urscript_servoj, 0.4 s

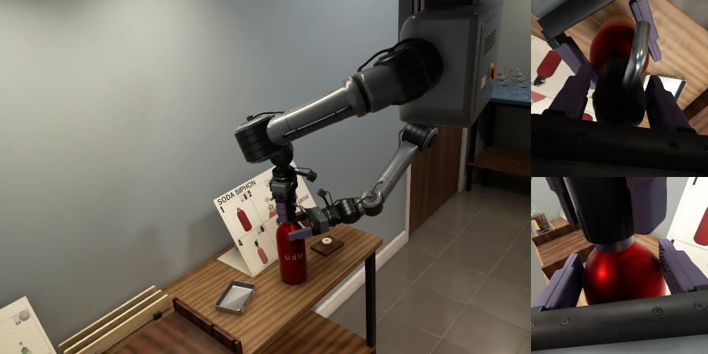R joints 16 4 -81 60 32 13 -150, 422 175 979, 69 72 -8, 73 -69 0, 87. L joints 68 37 -94 99 -76 -21 160, 422 173 1036, 0 0 -100, -16 99 0, 63. Torso joints 666. Base. Camera -288 1211 1768, 54 -72 -43, -82 -56 -11
servoj([0.2762, 0.0702, -1.4156, 1.0547, 0.5587, 0.2256, -2.6204]) # right
rq_move(20) # right
servoj([1.1783, 0.6380, -1.6385, 1.7344, -1.3183, -0.3610, 2.7951]) # left
rq_move(83) # left
set_torso([0.666])
set_base([0.000, 0.000, 0.0000])

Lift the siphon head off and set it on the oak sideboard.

servoj([0.2759, 0.0703, -1.4150, 1.0560, 0.5577, 0.2206, -2.6200]) # right
rq_move(45) # right
servoj([1.3512, 0.6468, -1.7615, 1.8286, -1.3012, -0.2548, 2.7925]) # left
set_base([0.000, 0.000, 0.0001])
